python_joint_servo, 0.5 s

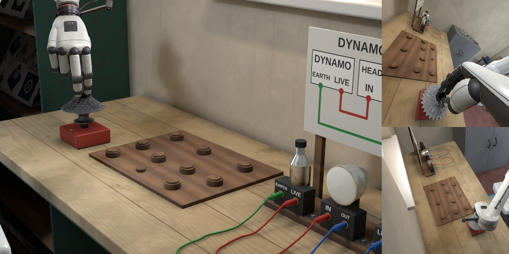R joints -46 26 73 -81 150 87, 467 297 150, 1 0 -100, -26 -97 0, 11, tips 13 49 176, 35 78 178, 9 85 179, -14 61 79, -31 60 72. Torso joints 361. Camera 16 -1311 581, 41 86 -31, 90 -43 -1
arm.servo_j([-0.800, 0.450, 1.269, -1.409, 2.617, 1.514])
arm.gripper.move(0.011)
arm.move_thumb(0.013, 0.049, 0.176)
arm.move_index(0.035, 0.078, 0.178)
arm.move_middle(0.009, 0.085, 0.179)
arm.move_ring(-0.014, 0.061, 0.079)
arm.move_little(-0.031, 0.060, 0.072)
torso.move(0.361)

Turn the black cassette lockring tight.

arm.servo_j([-0.840, 0.371, 1.364, -1.352, 2.412, 1.447])
arm.gripper.move(0.029)
arm.move_thumb(0.022, 0.041, 0.177)
arm.move_index(0.034, 0.093, 0.177)
arm.move_middle(0.009, 0.091, 0.178)
arm.move_ring(-0.015, 0.059, 0.088)
arm.move_little(-0.030, 0.056, 0.083)
